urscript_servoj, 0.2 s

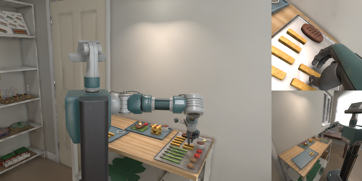R joints 79 118 -114 94 64 -21 44, 242 -673 43, 3 1 -100, 71 -70 2, 24, tips 15 27 124, 24 66 125, 6 67 125, -10 40 66, -21 40 59. Torso joints 748. Base. Camera -922 28 691, 95 -24 -22, -24 -97 3
servoj([1.3759, 2.0509, -1.9918, 1.6418, 1.1131, -0.3737, 0.7699])
rq_move(192)
set_thumb([0.015, 0.027, 0.124])
set_index([0.024, 0.066, 0.125])
set_middle([0.006, 0.067, 0.125])
set_ring([-0.010, 0.040, 0.066])
set_little([-0.021, 0.040, 0.059])
set_torso([0.748])
set_base([0.000, 0.000, 0.0000])

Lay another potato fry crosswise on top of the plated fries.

servoj([1.3848, 2.0409, -2.0081, 1.6326, 1.0999, -0.3668, 0.7841])
rq_move(190)
set_thumb([0.015, 0.028, 0.124])
